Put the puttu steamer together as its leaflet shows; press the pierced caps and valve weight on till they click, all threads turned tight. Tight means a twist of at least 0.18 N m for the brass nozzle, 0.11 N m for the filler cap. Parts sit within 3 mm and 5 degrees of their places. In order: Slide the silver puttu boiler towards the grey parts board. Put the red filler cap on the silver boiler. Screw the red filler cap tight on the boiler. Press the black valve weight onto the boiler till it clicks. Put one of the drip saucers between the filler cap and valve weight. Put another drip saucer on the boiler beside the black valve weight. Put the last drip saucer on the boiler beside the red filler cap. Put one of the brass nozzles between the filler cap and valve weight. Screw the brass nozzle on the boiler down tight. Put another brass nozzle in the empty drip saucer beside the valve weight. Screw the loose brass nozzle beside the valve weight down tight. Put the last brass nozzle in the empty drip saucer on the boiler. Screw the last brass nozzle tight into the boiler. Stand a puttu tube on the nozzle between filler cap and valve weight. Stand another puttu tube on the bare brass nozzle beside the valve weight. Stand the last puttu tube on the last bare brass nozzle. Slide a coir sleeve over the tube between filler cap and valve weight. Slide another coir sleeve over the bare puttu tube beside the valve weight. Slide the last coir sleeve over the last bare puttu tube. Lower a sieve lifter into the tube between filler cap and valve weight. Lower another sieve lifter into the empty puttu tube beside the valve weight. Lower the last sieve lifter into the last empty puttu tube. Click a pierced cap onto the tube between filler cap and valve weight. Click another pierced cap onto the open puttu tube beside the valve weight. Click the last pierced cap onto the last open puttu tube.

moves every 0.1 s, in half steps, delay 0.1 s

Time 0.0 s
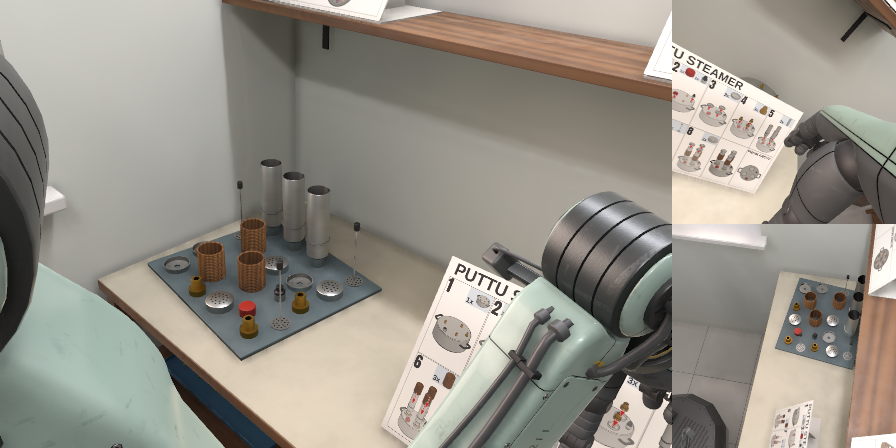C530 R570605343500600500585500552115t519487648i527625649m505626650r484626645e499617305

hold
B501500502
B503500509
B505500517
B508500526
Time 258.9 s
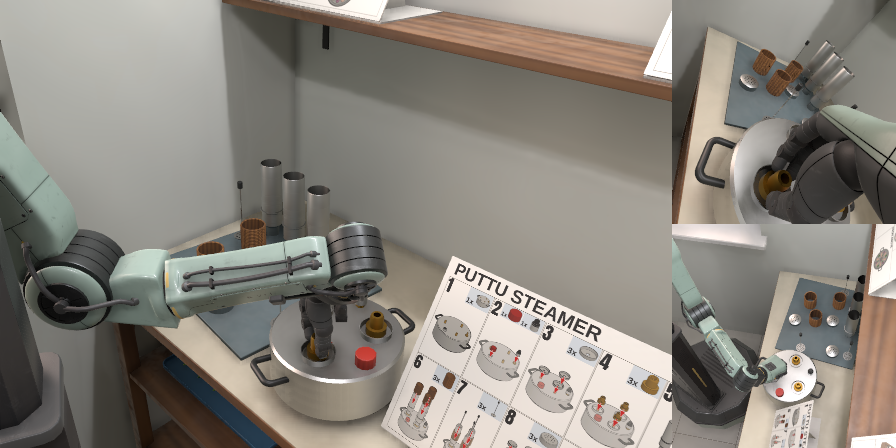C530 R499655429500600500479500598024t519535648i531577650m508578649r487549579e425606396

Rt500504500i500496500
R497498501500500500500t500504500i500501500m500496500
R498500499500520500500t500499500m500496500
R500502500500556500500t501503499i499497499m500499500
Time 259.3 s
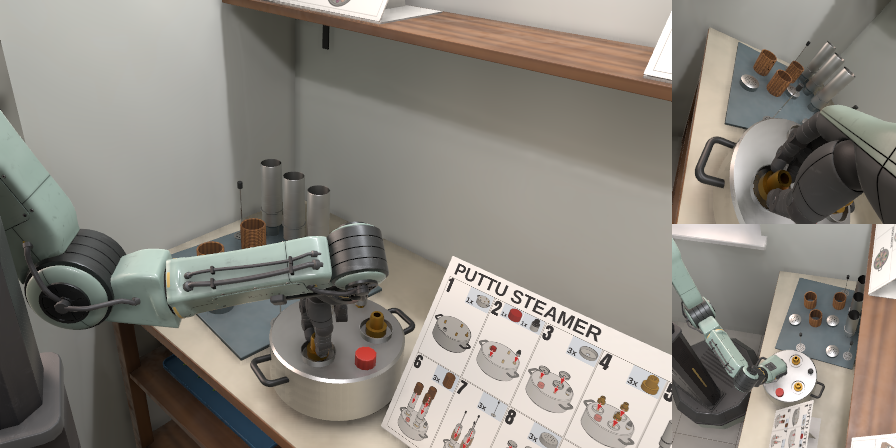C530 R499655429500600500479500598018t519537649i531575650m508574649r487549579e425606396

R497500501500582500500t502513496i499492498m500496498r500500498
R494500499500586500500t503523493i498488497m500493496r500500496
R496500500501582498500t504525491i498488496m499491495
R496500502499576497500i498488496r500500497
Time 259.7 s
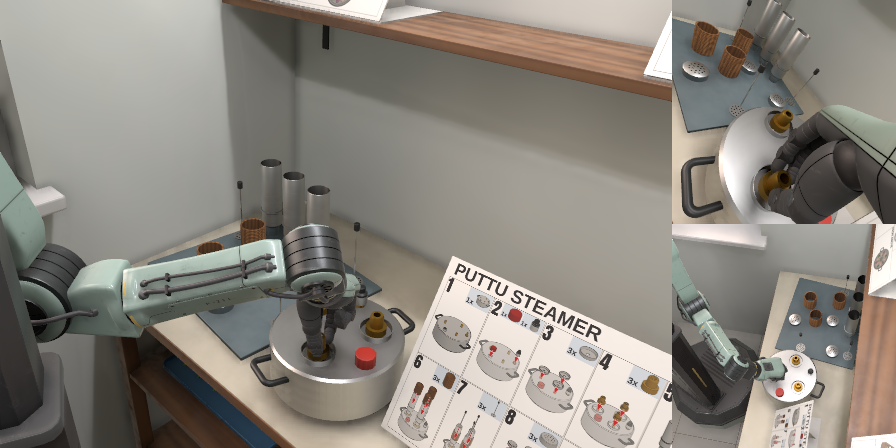C530 R499655429499600500523501597015t518539648i531574650m508572649r487549578e410612395

R498500503499570497500i498487496m499491496r500500497
R498500503501568498500t506523492r500500497
R498498503500564500500r500501497
R500500504498560499500r500501497
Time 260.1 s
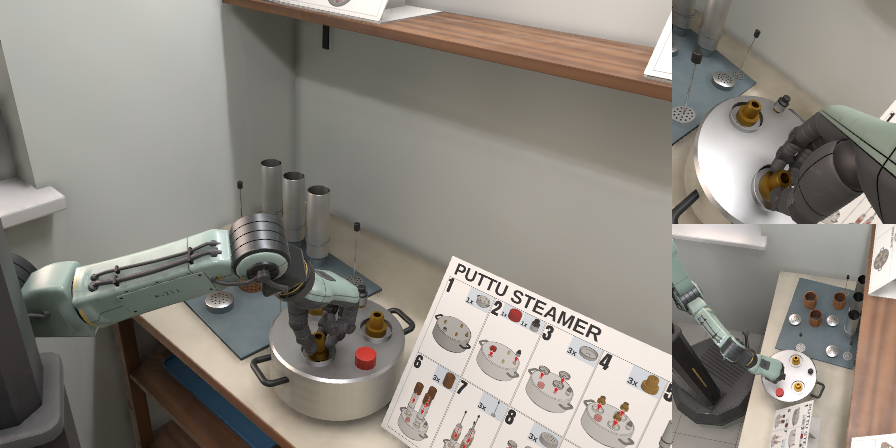C530 R499655429499600501577500564013t517540648i531574650m507570648r487549573e395615396

R500500504498558499500
R500498504499556497500r500501497
R500500504499556497500
R501500505500558500500
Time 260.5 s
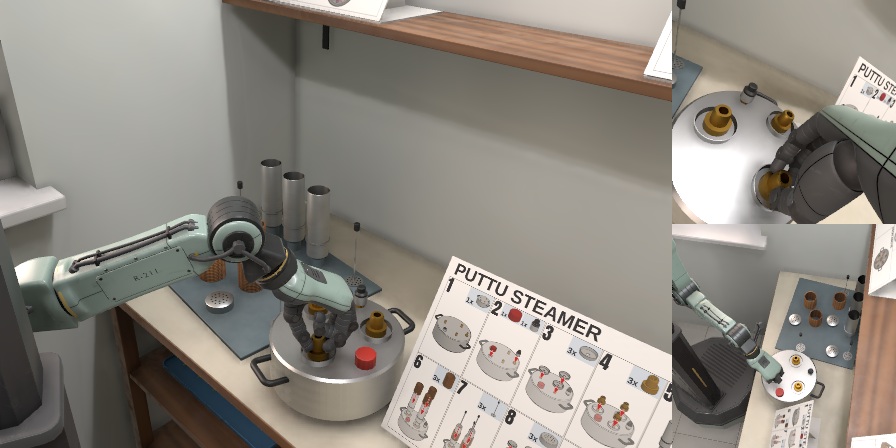C530 R498655429500600500597500525013t517540648i531574650m507570648r487550570e389615396

R501498505500558500500m501493497r500501498
R501498505498558499500
R503500506500562500500
R503500506500564500500
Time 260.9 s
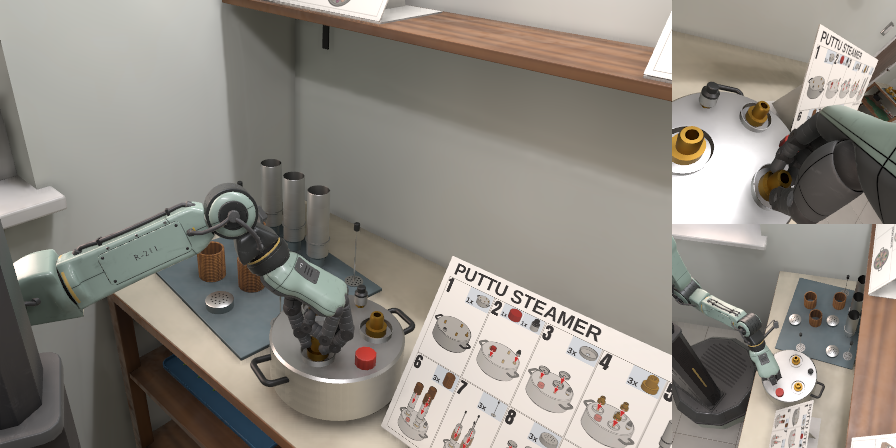C530 R498655429500600500598500481013t517540648i531574650m508571648r486551567e390615397

R503498506499566502500
R505500507499574502500t507524492i497487496
R506500506500580500500
R506498506500558500500
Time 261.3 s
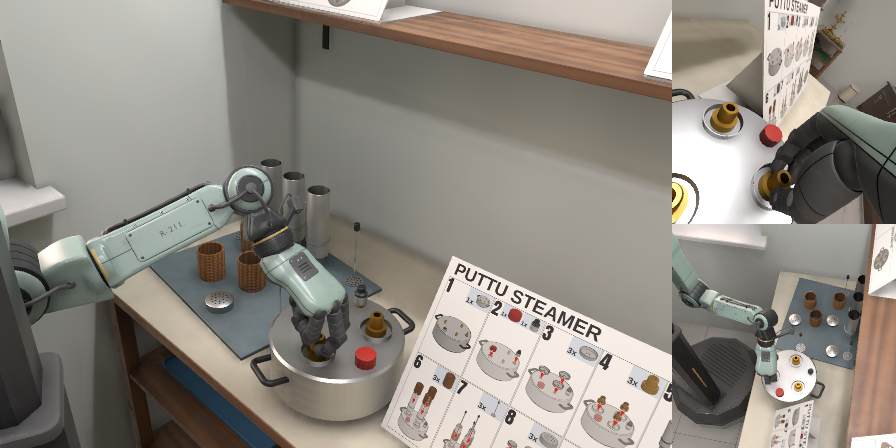C530 R498655429500600500575500434013t517540648i531574650m508571648r487551567e399614404

hold
R504498505499504502500
R505498503500500500500
Rt507521493
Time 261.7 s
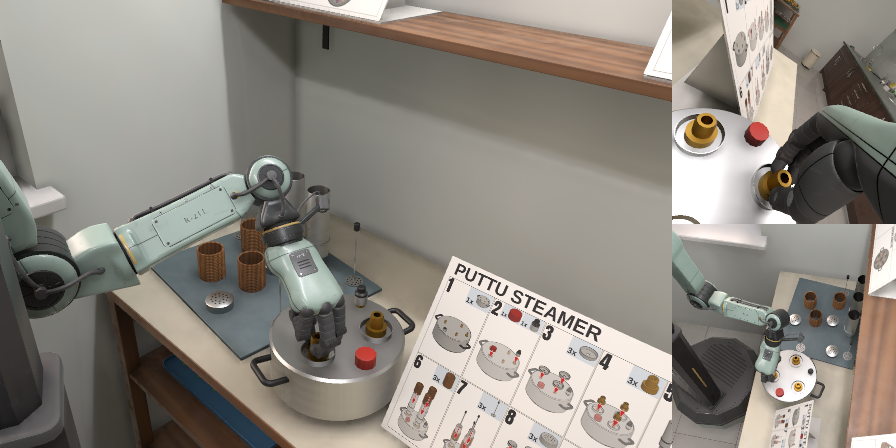C530 R498655430500600500556500417013t518541648i531574650m508571649r487551567e405612408

Rt503510497i499494498m500497498
R505500503500498500500t499500500i500501500m500501500
Rt500499500
Ri500501500m500501500
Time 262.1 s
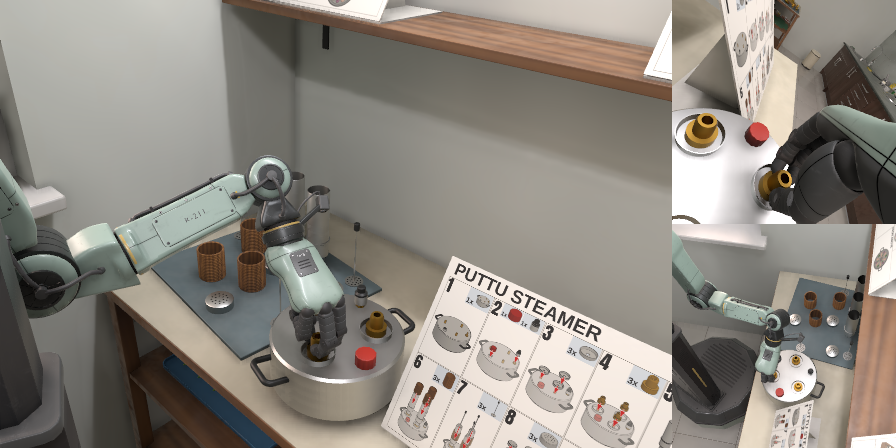C530 R498655430500600500556500417016t517539648i531575650m508572649r487551567e405612408

R503500502500476500500t501500500i500501500m500501500
R503500502500442500500t501499500i500502500m500502500
R500500500502426501500t501498500i500503500m500502500
R497498498503428499500t501498499
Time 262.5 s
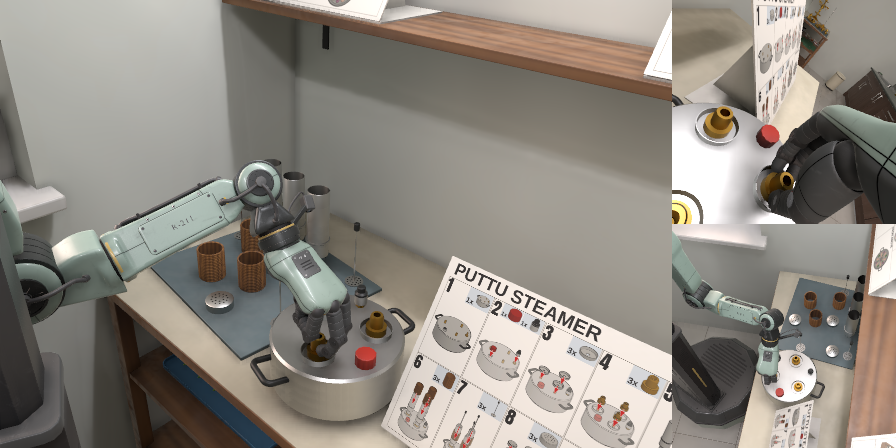C530 R499655430499600500577500437020t517537649i531577650m508575649r487551567e401613405

R498498499501432498500m500501499
R500500500501434498500
R501502498501438498500r500499501
R499502497501440498500t501500501i500499500m500501501r500498506
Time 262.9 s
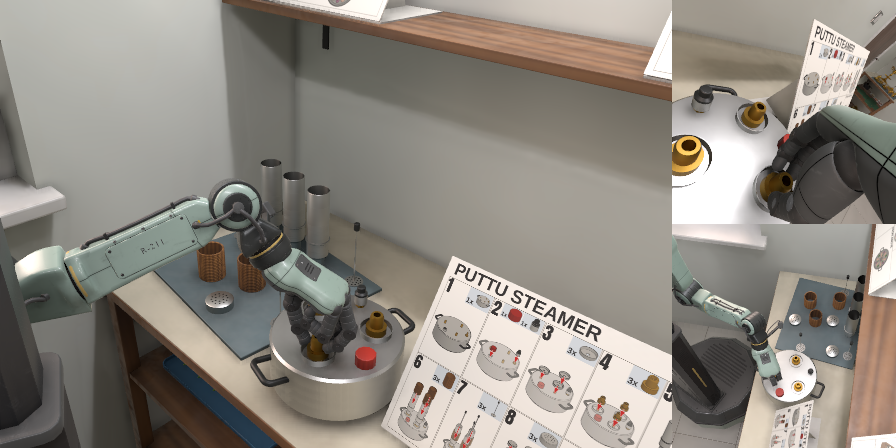C530 R499655430499600500599501484023t518535648i531579650m508576648r487551567e391615398

R499500497500442500500
R499500497500444500500t501500501r500499506
R501500498503442499500r500499505
R501500498502442501500r500499505
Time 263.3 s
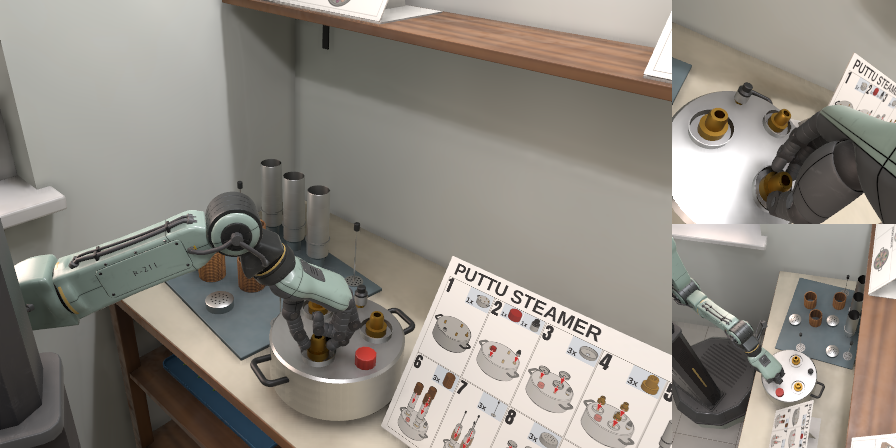C530 R498655430500600499596500528023t518535649i531578650m508577649r487549574e389615396

R501500498502442501500r500499504
R501502498502440501500t501500500r500500503
R501502498500436500500
R501500498500434500500
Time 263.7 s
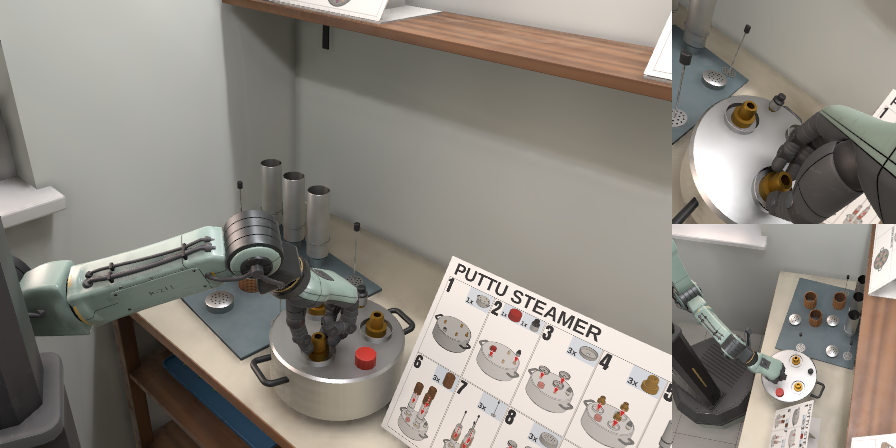C530 R499655429500600500573500568024t519535649i531578650m508577649r487548579e395615396

R501500498501430503500
R500500500501424503500
R503500499499436502500
R501500498499468502500
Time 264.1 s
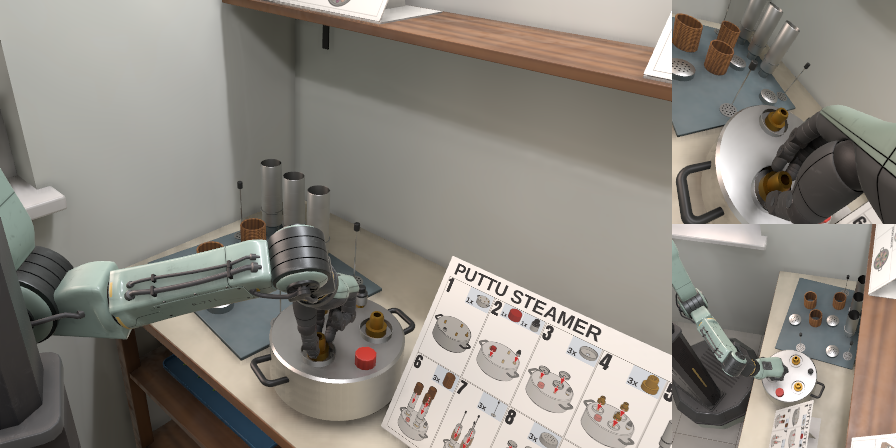C530 R499655429501600500527499596023t519535649i531578650m508577649r487548579e408612395

hold
R497498501
hold
hold
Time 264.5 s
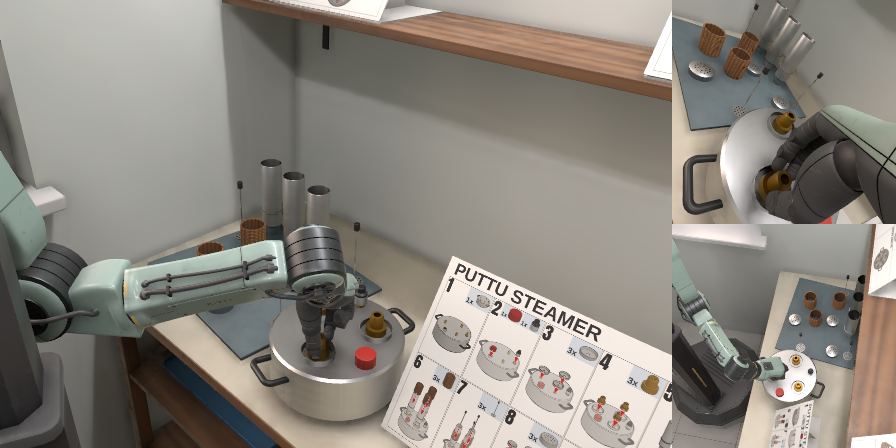C530 R499655429500600500519500598023t519535649i531578650m508577649r487548579e413611395

Rt500501500i500498500
R500500500500498500500t500505500i500494500m500496501
R500500500
R500500500500508500500t500505500i500494500m500495500
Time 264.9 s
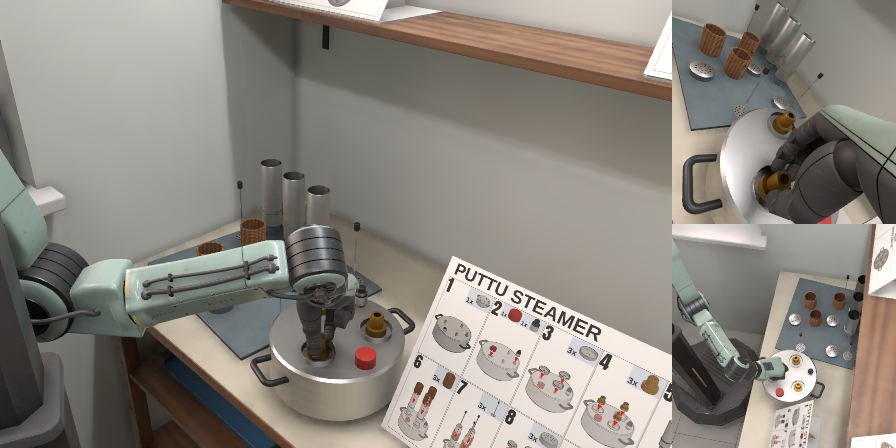C530 R499655429500600500518500598019t519537649i531574650m508576650r487548579e413611395

R498506499500538500500t500502499i500498499m500499499
R498512499500566500500t501508497i499495498m500498498r500500499
R496516500500574500500t502515495i498492497m500496498r500500496
R496518500500570500500t502520494i498491497m500494498
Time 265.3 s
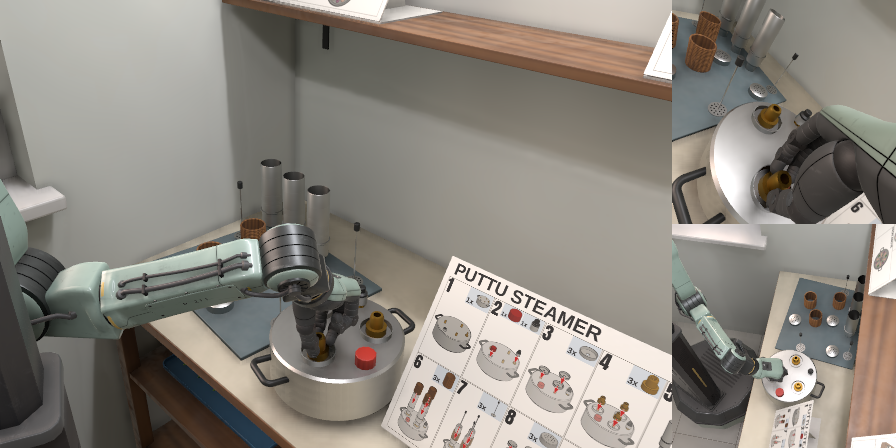C530 R499656429500600500551500586016t519537648i531573650m508573648r487548579e406613395

R496522500499566502500m500495499r500500496
R497524501497564501500t504519495r500500497
R497524501497560501500t503518495m500495499r500500497
R497524501498558503500r500501497
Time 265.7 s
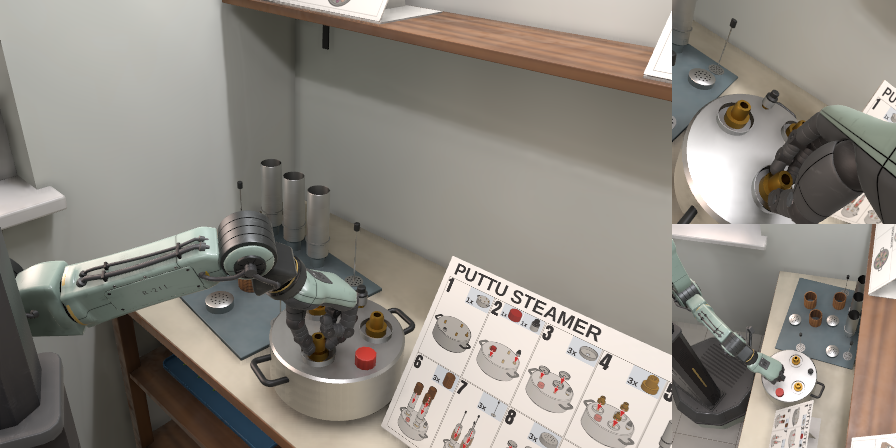C530 R499656429501600501586499551015t518538648i531572650m508571648r487549574e393615396

R496524502498556503500
R496522502498556503500r500501497
R496522502498556503500
R496522502498556503500r500501497
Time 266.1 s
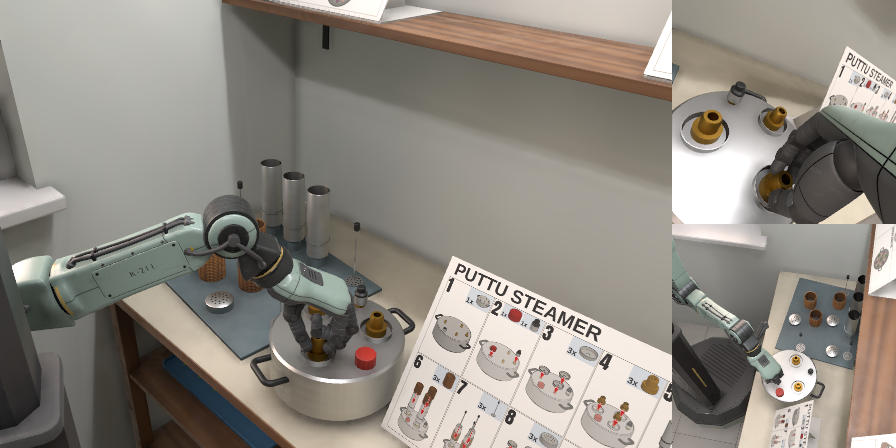C530 R499656429501600501599499516015t517538648i531572649m508571648r487550571e388615396

R498522503498558503500
R498522503498562503500
R498522503500564504500r500501499
R500522504500566504500
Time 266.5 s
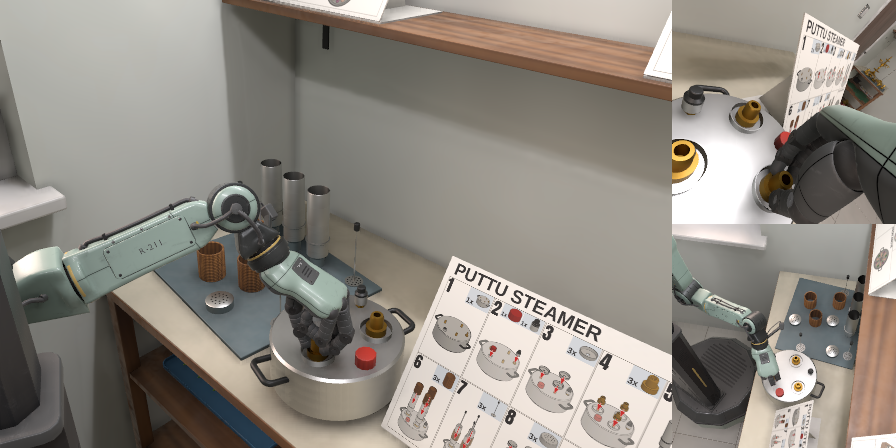C530 R499656429502600500594499465014t516538648i531571649m508571648r487551568e391615398

R500522504500572504500
R500522504500580504500
R498522503500564504500
R499522502500530504500
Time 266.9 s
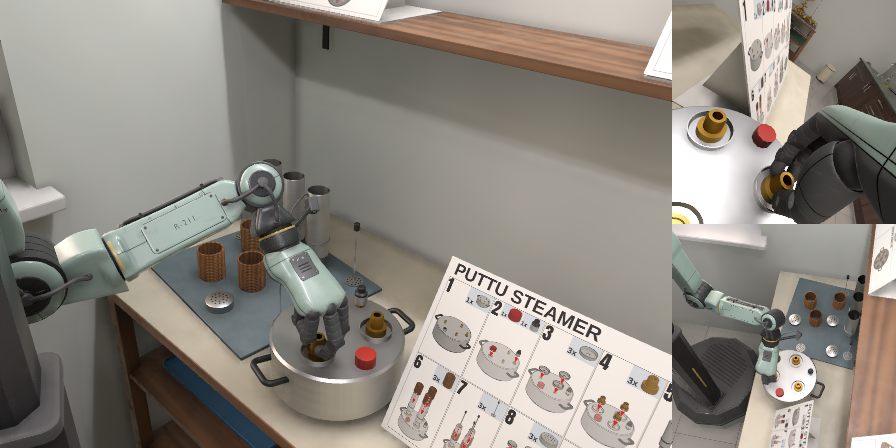C530 R499656430502600500562499421014t512538648i531570649m509573648r487551567e402613406

hold
hold
R496508502t508513497i499495498m499495499
R496496502501500503500t502504500i500498500m500498500
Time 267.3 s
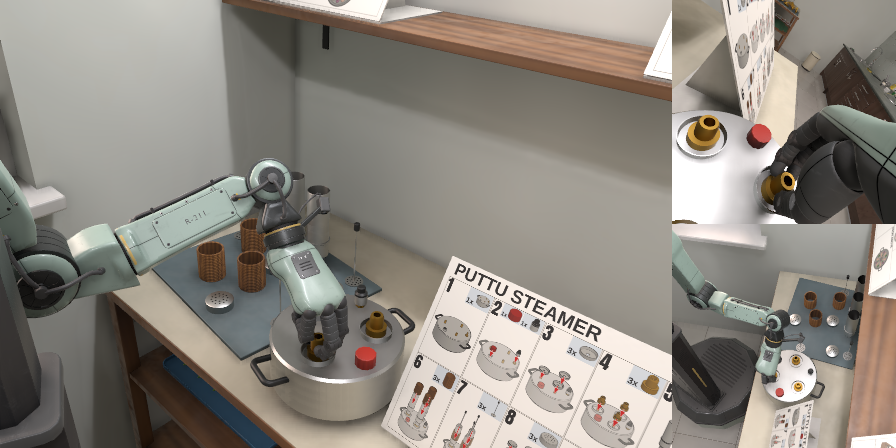C530 R499656430501600500556499417014t511539648i531570649m509573648r487551567e406612408

R497494501t499499500i500499500m500500499
R497494501502496501500t499498500i499500499m500500499
R497496501502468501500m500500499
R498500499502436501500t500498500i499501500m500500499
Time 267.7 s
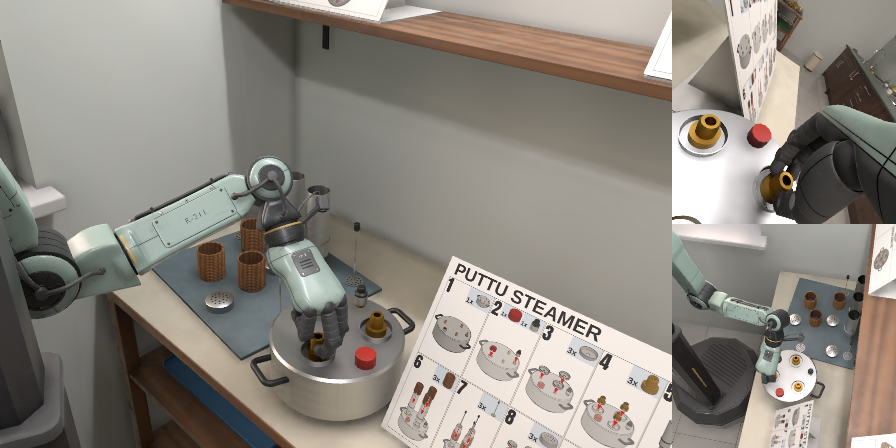C530 R499655430500600500558500418017t511538648i531571650m509575648r487551567e405612408

R498500499500426500500t500497500i500501500m500501500
R498500499500428500500i500501500m500502500
R498500499501430498500m500501500
R498500499501434498500
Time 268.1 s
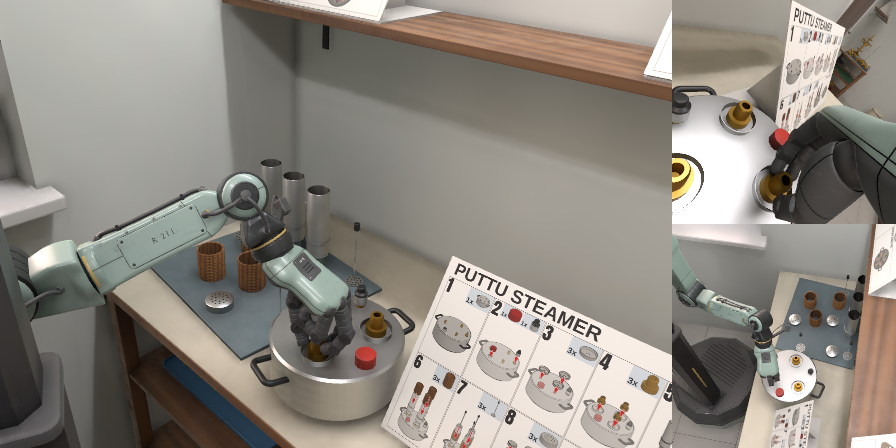C530 R499655430499600500593501463021t510535648i531574649m508576648r487551567e395614400

R498500499501438498500m500499500
R499500497501440498500m500498500
R499500497503442499500m500497500
R499500497502442501500m500498500
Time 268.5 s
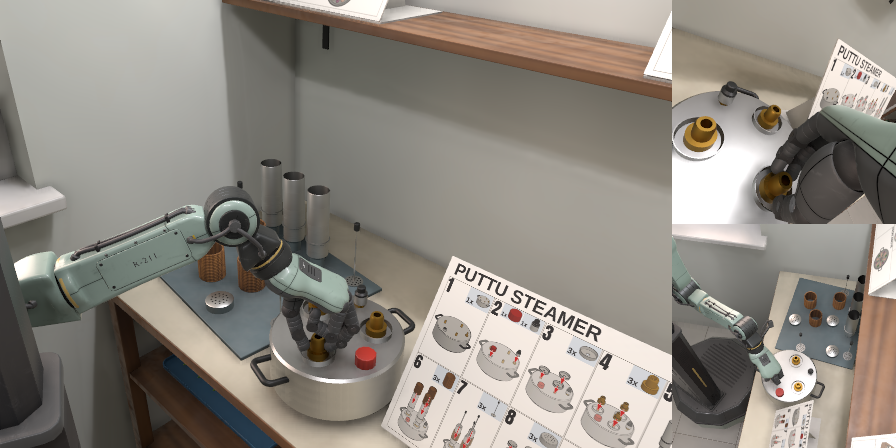C530 R498655430500600500600500510021t510534648i531574649m509575648r487551567e389615396

R501502498500442500500
R500502500501450498500
R500500500503472499500i500499500
hold
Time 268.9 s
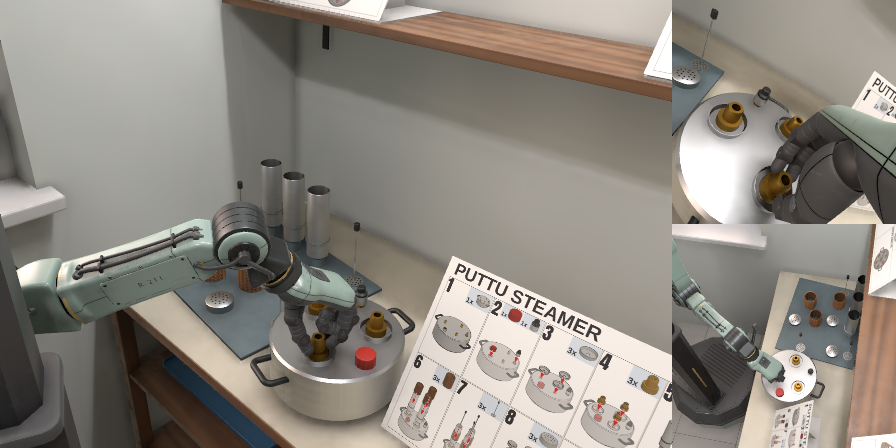C530 R499655429500600500588500547021t510534648i531574649m509574648r487551567e391615396

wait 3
R498500499
hold
hold
R498500499t509501501i500501500m500503502r500498506
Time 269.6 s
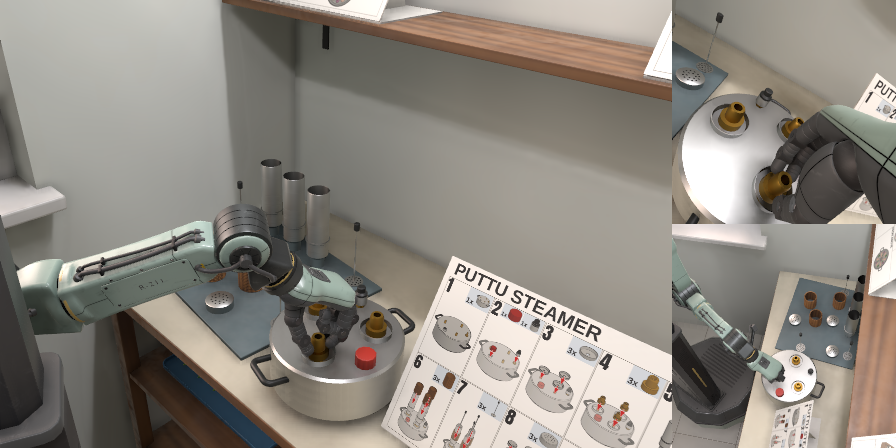C530 R498655429500600501588500548020t510534648i531574649m509574648r487551567e391615396

R498500499499498502500t509505501r500497512
Rt507506501
R500500500498506499500t502506500i500501500m500501500
R499504502498526499500t501501500m500499500
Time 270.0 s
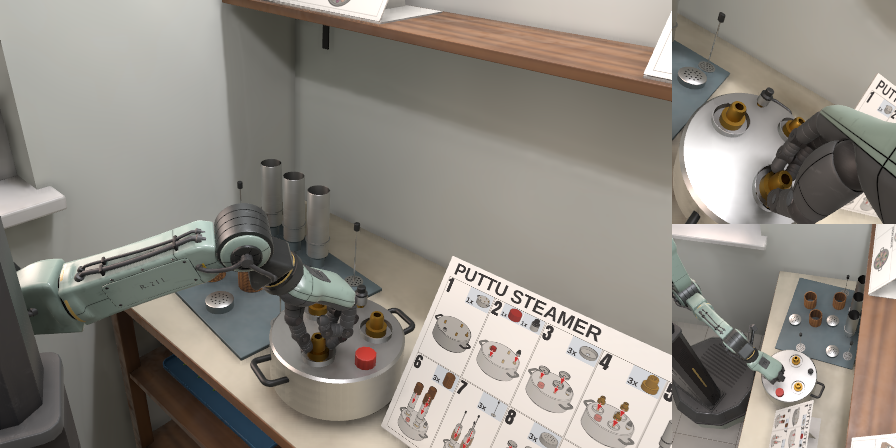C530 R498655429499600500588501548019t519538649i531575650m509577650r487548579e392615396

R499506502500546500500t501507498i499497500m499496499r500500499
R497510501500556500500t502514496i499493499m499493498r500500496
R497514501498558499500t503518494i499492498m499491497
R497516501498556499500m500494498r500500496
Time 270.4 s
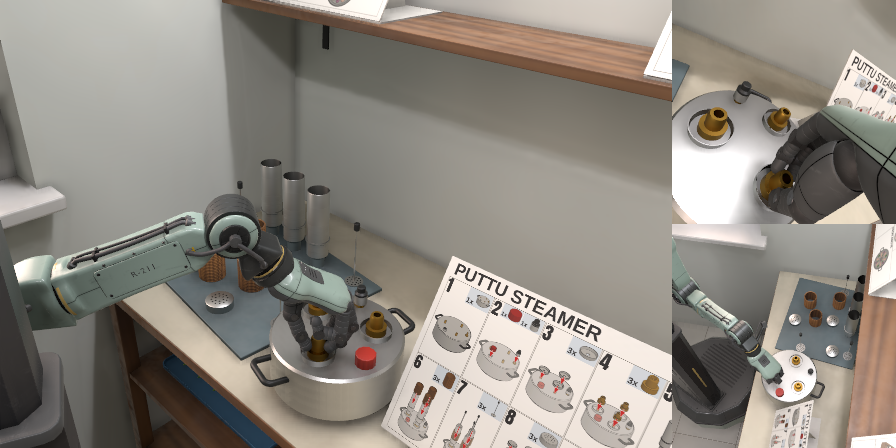C530 R498656429500600500599500515016t517539649i531574650m508574649r487548577e389615396

R498518499499556502500t506518494i498493497m500493498r500500497
R499522497501558503500i498493498r500500497
R498522496500564504500r500501497
R495520497500568504500t507519495r500501497
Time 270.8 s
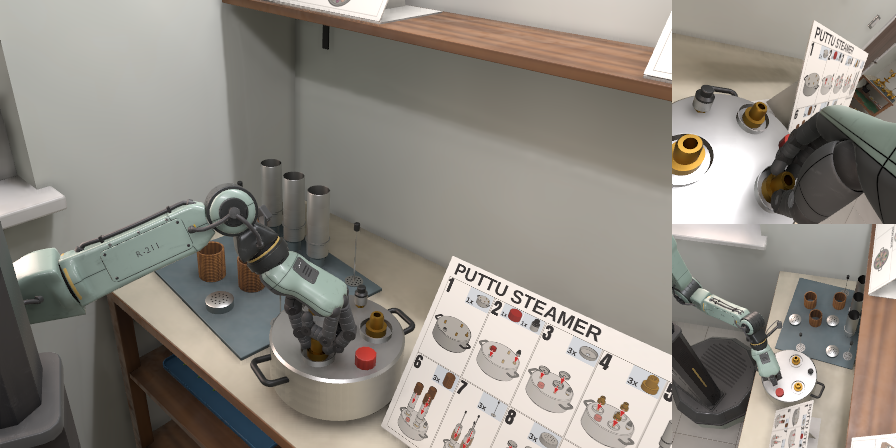C530 R499656430502600501596498473016t514539648i530571649m509576648r487548573e390615397

R496522495500572504500
R494522494499578506500r500501497
R493522496500578507500
R491522495500552507500
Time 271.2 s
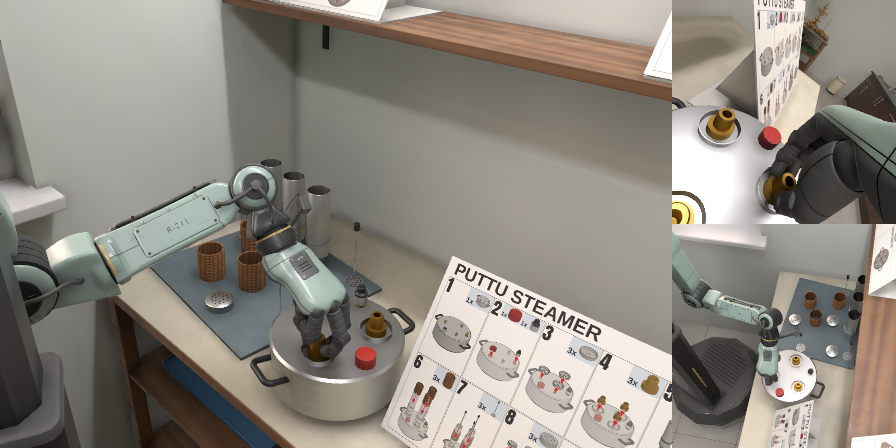C530 R499656430503600500568498427017t512539648i530570649m510579650r487550569e400613404

R491518495499520506500r500502498
hold
hold
R492510493t506510498i499497499m499493498
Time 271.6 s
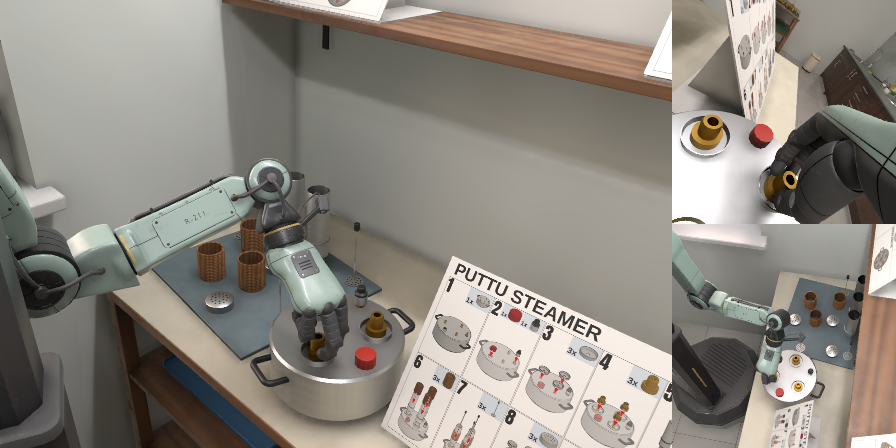C530 R499656431502600499557498418016t511540648i531571649m509580650r486552567e405612408

R492502493501502505500t500501500i500499500m500499500r500499501
R492500493t499499500i499500500m500501500
R493498496t499499500i499500500
R495486497i499501500m500502500
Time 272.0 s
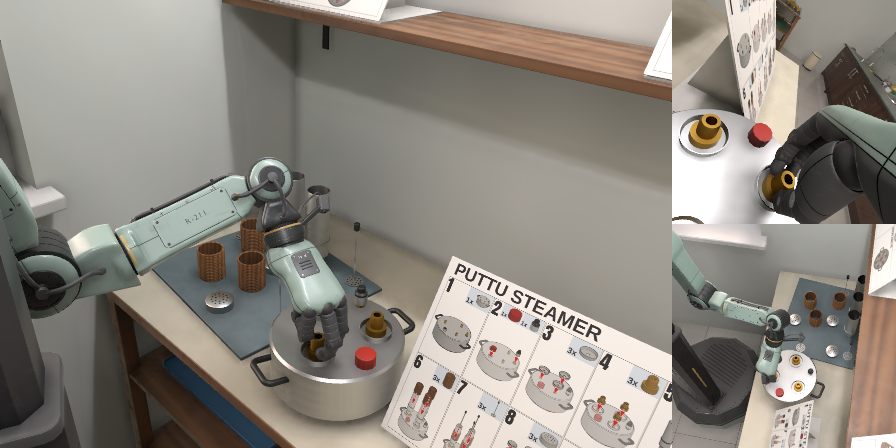C530 R499656430500600500557500418018t511539648i531573650m509580650r487551568e405612408

R497470498t500499500i500500499m500502500
R498450503t500495500i500503499m500505500
R499436518500496500500t504490500i500509499m500507500r500498505
R500440557500488500500t506488500i500513500m499509499r500499506
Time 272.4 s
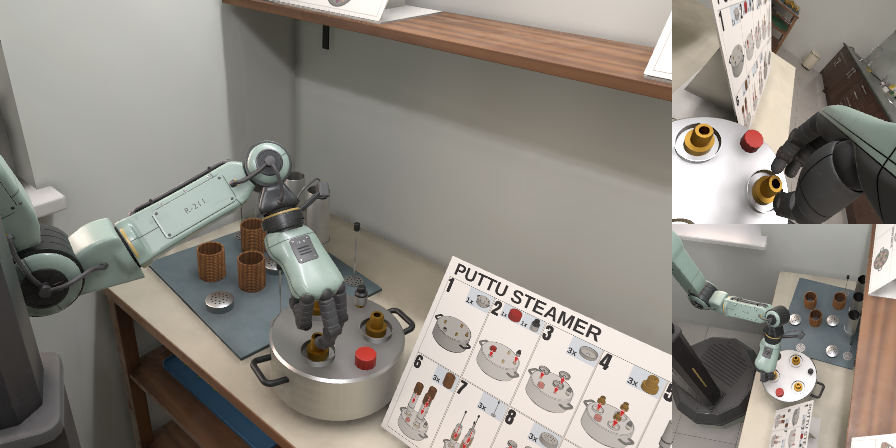C530 R498647431500600500556500417024t511536648i531575649m509584650r487551568e406612409

R497454595499482502500t507487501i500513501m499510500r500499506
R496466615499478502500t505488501i500512501m499511500r500499507
R497474623500474500500t503489500i500510500m500510500
R496476624500470500500i500507500m500506500r500499504
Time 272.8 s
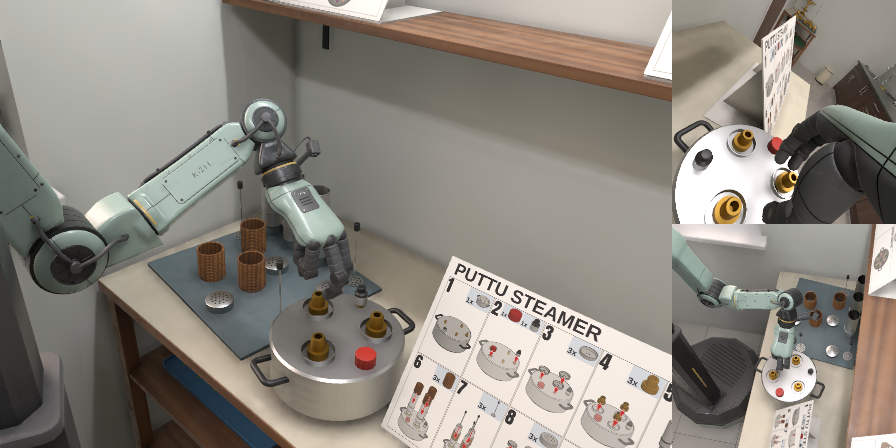C530 R498638448500600500566500425050t518523649i531590650m508594650r487549575e411609417

R495476622502468501500m500501500r500500502
R495476622502468501500m500498500
R497476623502468501500m500497500
R497476623502466501500
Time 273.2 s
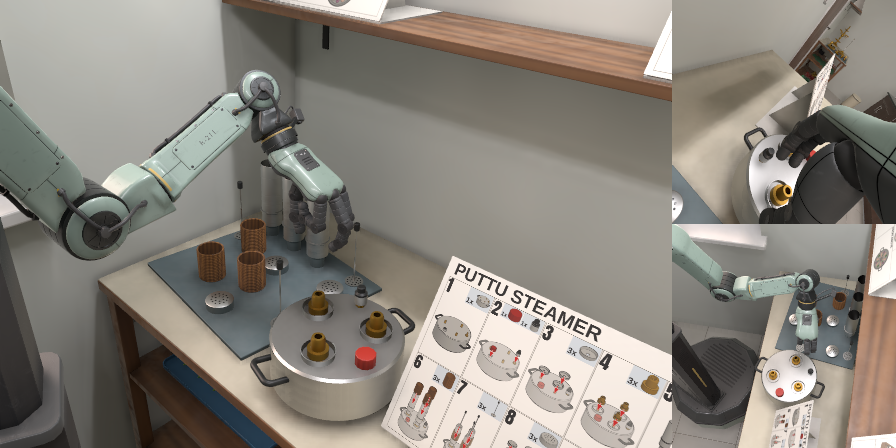C530 R496632479500600499583499445063t519516648i531596650m508599650r487549580e415604430

R497476623503466499500
R496476624503468499500
R495474622502470501500
R497476623503474499500
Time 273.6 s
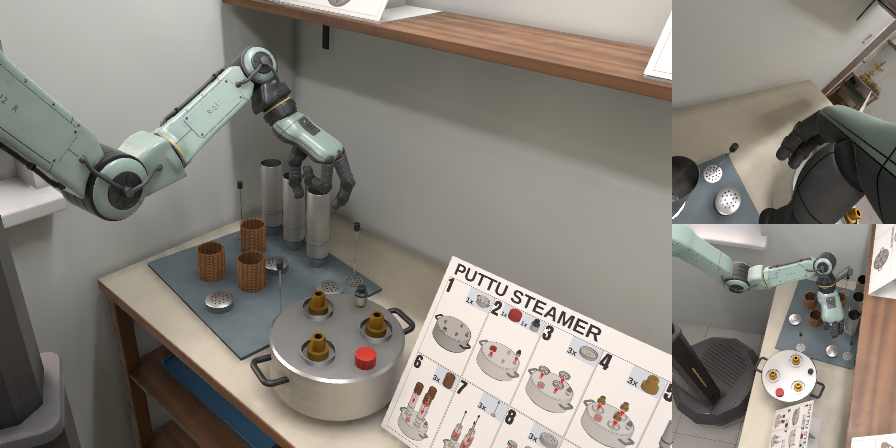C530 R495627506500600498594500467062t519516648i531596650m508597650r487549580e418596444

R497482618504476500500
R497510590504482500500
R500534557503488499500
R499528527
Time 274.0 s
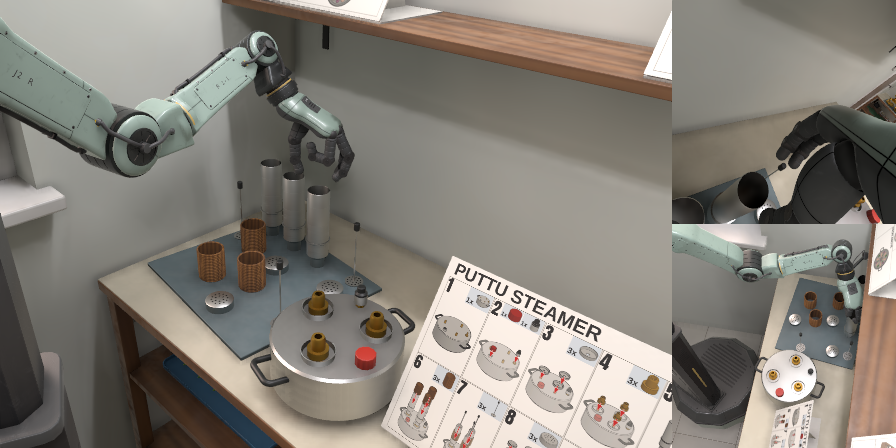C530 R494627529499600499598500482062t519516648i531596650m508597650r487549580e421584457

R500508507503498499500
hold
hold
hold
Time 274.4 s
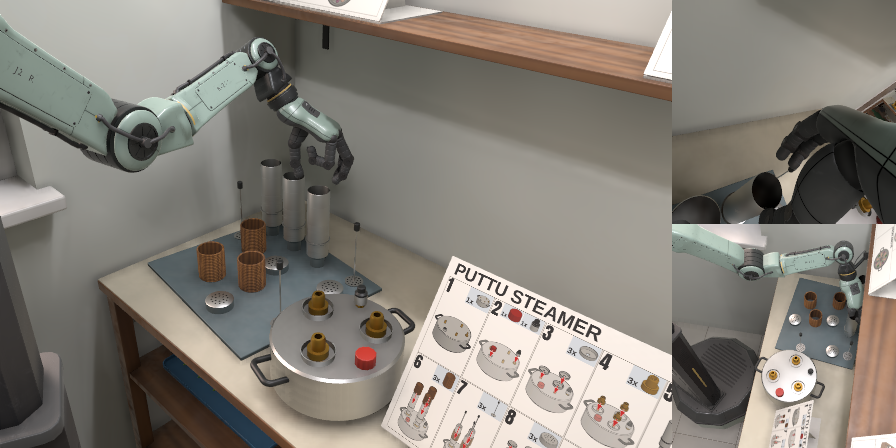C530 R494629531500600499599500484062t519516648i531596650m508597650r487549580e421583459

R503536499
R504566498
R502564497
R501542498
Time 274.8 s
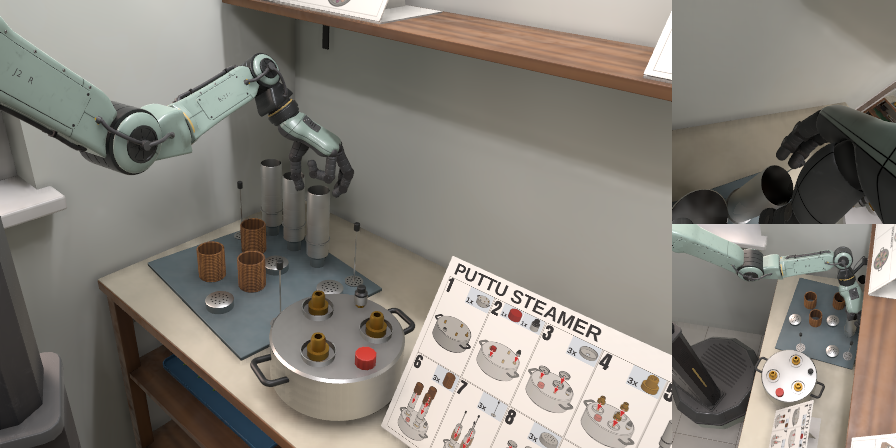C530 R495638531499600499599500484062t519516648i531596650m508597650r487549580e421584458

R500522500
hold
hold
hold
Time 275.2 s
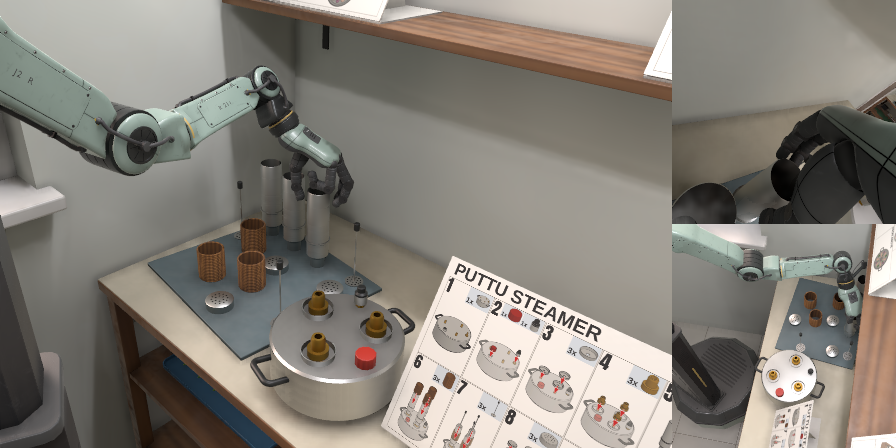C530 R495642531500600500599500484062t519516648i531596650m508597650r487549580e421584458

hold
Rt500504501i500496500m500496500
R500500500500498500500t500507501i500493500m500493500
Rt500510500i500490500m500490500
Rt500501500i500499500m500499500
Rt501508499i499496500m500496499r500500499
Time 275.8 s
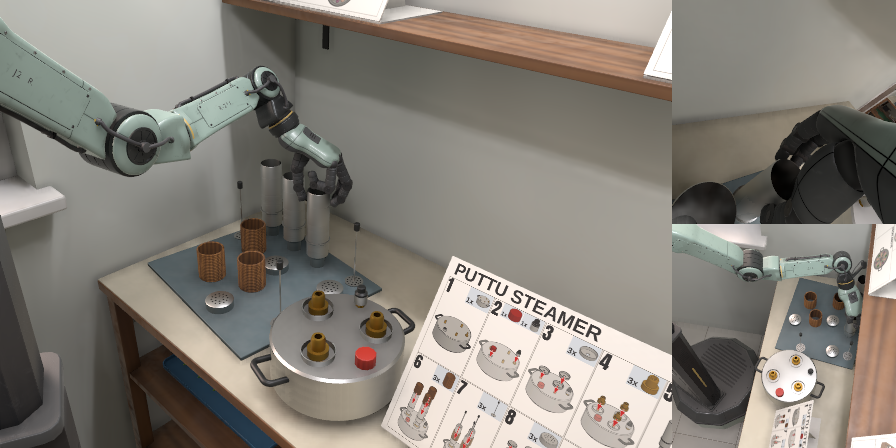C530 R495642531500600500599500485050t519522649i531590650m508591650r487549580e421584457

Rt502519496i499491498m500491497r500500496
Rt503531492i498484497m499484495
R498496499500502500500t502529492i499484497r500500496
R498486499t502530492i498483497m499484496r500500497
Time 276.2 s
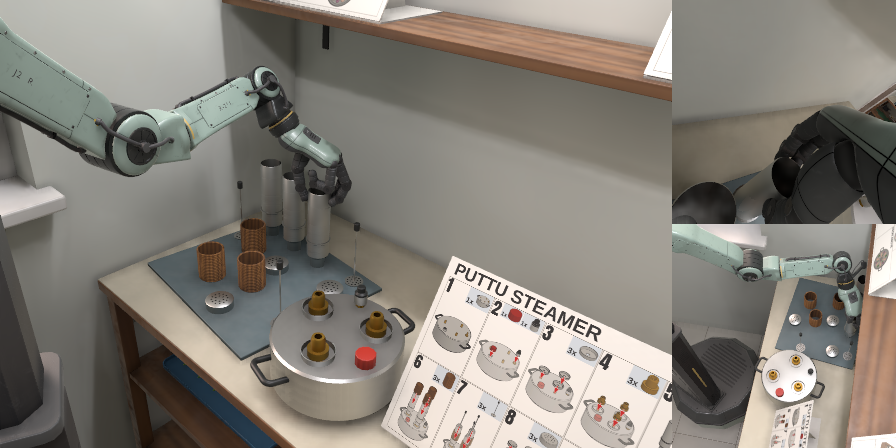C530 R495642531500600500599500485042t520527648i531588650m508588649r487549577e421584457

R500474500i498483496m500485496r500500497
R500468500r500500497
R500464500t503529492i498485496m500487496r500501497
R500452500t503527493i499486497m500488496r500501497
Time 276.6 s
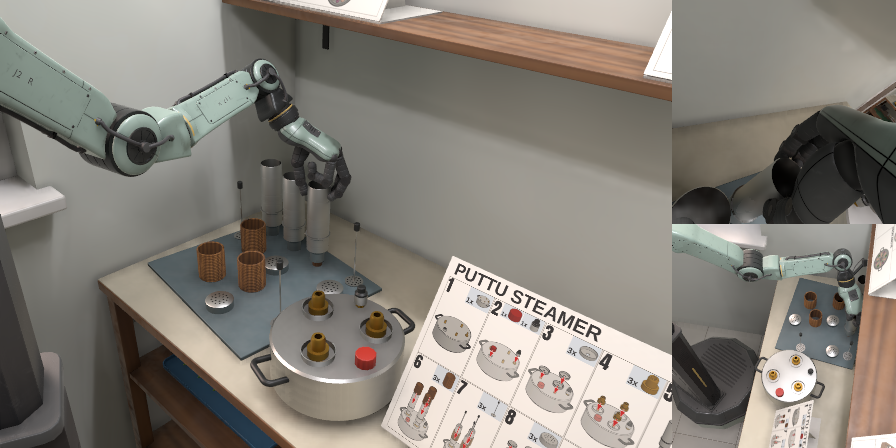C530 R495638531500600500599500484041t519526648i531586650m508586649r487549573e420584457

R501438494t503525493i499487497r500501497
R511430469t502525494m500489497r500501497
R520430437t502524494i498488497
R528446410t502523494r500502498
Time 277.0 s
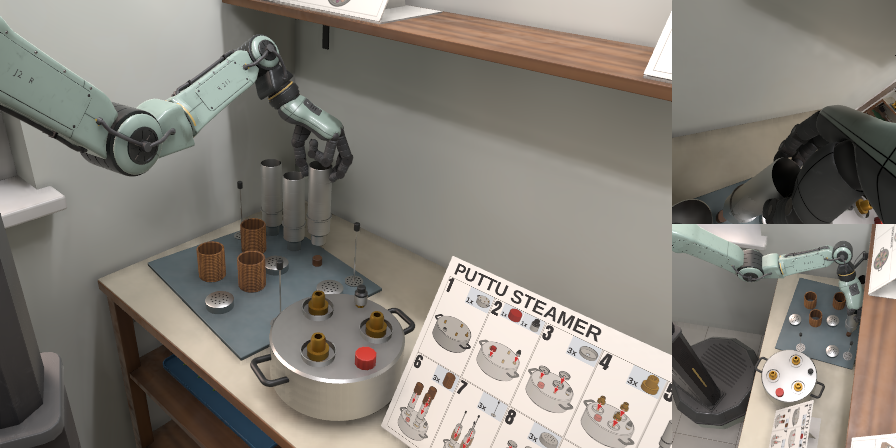C530 R496625528500600500599500484041t519526648i531586650m508586649r487550569e421585457

R534462393m500490497
R536470385
R536470385500502500500t503524494m500489497
R535470386t503526493i498487497m500488496
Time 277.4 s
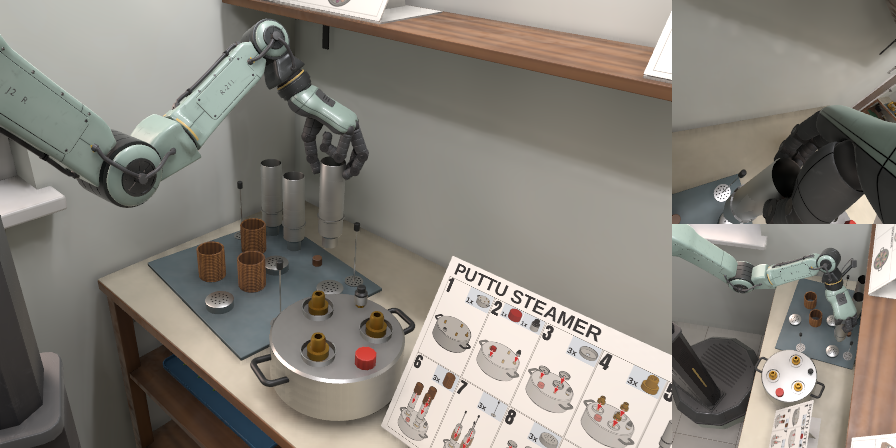C530 R503615506500600501599500484041t519526648i531587650m508587650r487552567e423592445

R535470386497502501500
R536470385
R536470385
R537468387t503527493i498486497
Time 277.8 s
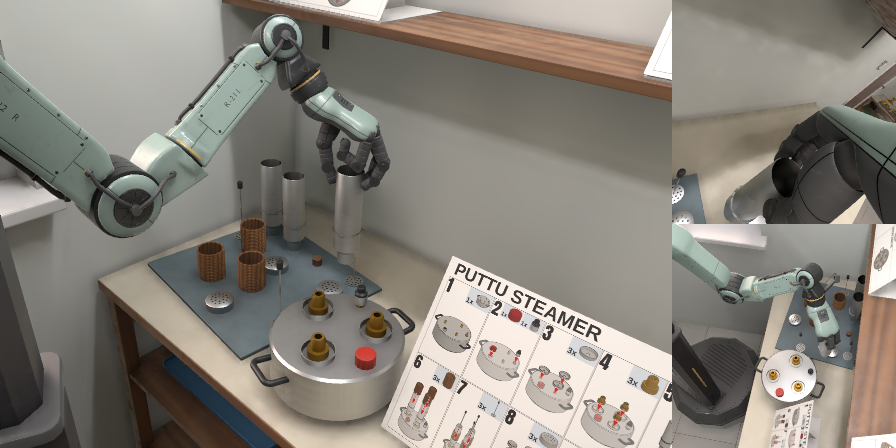C530 R511608481500600501599500483041t519526648i531587650m508586649r487552567e426597433

R536470389
R534472388
R533478394
R524506422500502500500
